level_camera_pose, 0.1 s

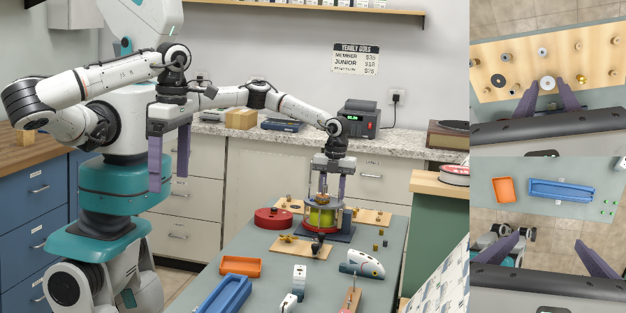R -119 383 1358, 0 100 0, -33 0 -94, 128. L 336 625 1986, 0 100 0, 95 0 -30, 43. Base. Camera 654, 1 23 97, 100 -5 0
R470596590500600500467500406128 L584656746500600500595500470043 B500500500

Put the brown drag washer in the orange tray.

L584653746
